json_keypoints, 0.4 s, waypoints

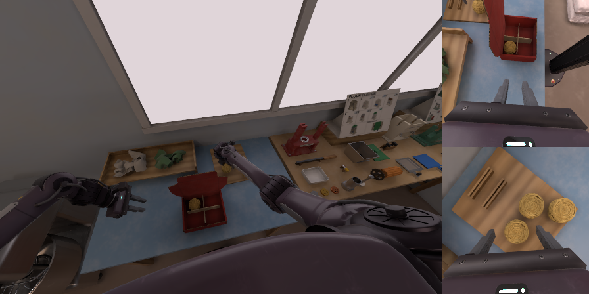R 618 -200 82, 19 -23 -95, -76 -65 0, 89. L 422 242 224, -4 -50 -87, -100 9 0, 28. Base. Head -16 50. Camera 131 -19 862, 61 -18 -77, -27 -96 0
{"right": {"points": [594.3, -172.3, 196.2, 659.3, -164.8, 81.7, 575.8, -235.6, 82.0]}, "left": {"points": [427.5, 301.7, 328.0, 398.3, 244.2, 224.0, 446.3, 240.0, 224.0]}, "base": [0.0, 0.0, 0.000], "head": [-0.279, 0.874]}

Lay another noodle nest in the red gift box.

{"right": {"points": [593.9, -172.8, 195.7, 661.8, -163.0, 81.3, 573.0, -238.3, 81.4]}, "left": {"points": [427.4, 302.0, 328.3, 398.2, 244.5, 224.2, 446.2, 240.4, 224.2]}, "base": [0.1, 0.1, 0.000], "head": [-0.273, 0.874]}
